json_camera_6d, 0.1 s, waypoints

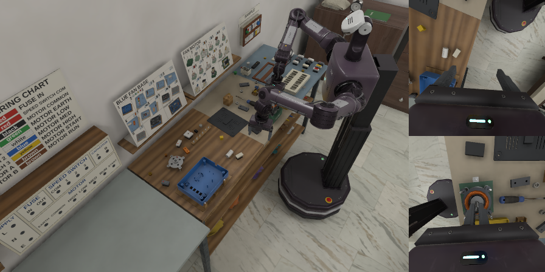R 433 -243 1874, -5 75 66, -78 -44 44, 8. L 295 -4 1572, 6 65 76, 91 27 -31, 96. Base. Camera 1440, -6 -65 -76
{"right": {"position": [0.433, -0.243, 1.874], "rotation": [-0.620, 0.495, -0.609, -0.783, -0.437, 0.442], "gripper": 0.008}, "left": {"position": [0.295, -0.004, 1.572], "rotation": [0.407, -0.709, 0.577, 0.911, 0.272, -0.309], "gripper": 0.096}, "base": [0.000, 0.000, 0.000]}

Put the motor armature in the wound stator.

{"right": {"position": [0.433, -0.244, 1.873], "rotation": [-0.620, 0.495, -0.609, -0.783, -0.437, 0.442], "gripper": 0.026}, "left": {"position": [0.295, -0.004, 1.572], "rotation": [0.408, -0.708, 0.577, 0.911, 0.272, -0.310], "gripper": 0.096}, "base": [0.000, 0.000, 0.000]}
